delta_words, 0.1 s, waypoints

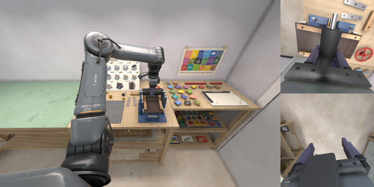R 298 343 -384, 0 100 0, 12 0 -99, 94. L 83 411 575, 0 100 0, -1 0 100, 50. Base. Head 83 36. Camera 603, 0 59 80, 100 0 0

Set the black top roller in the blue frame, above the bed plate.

R right 0 L right 1 up 3 tipaway 0 close 10 B500500500 E500500
